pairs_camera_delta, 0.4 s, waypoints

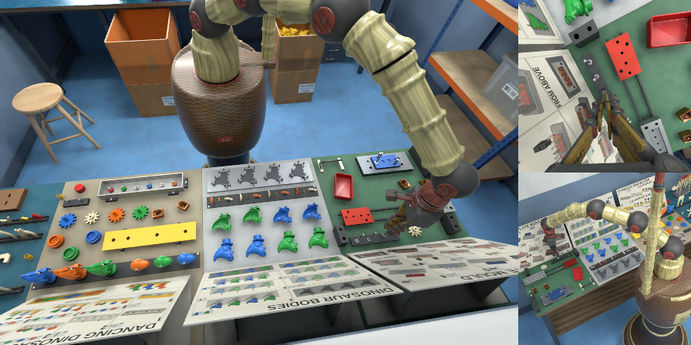R 403 170 766, -2 56 83, 25 -80 55, 4. Base. Camera 800, 2 -56 -83

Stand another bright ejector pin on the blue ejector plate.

position x=+37 y=-128 z=+55 rotation rx=+4.0 ry=-5.6 rz=-9.2 grip=-4 | base forward=+0 left=+0 turn_left=+0.0
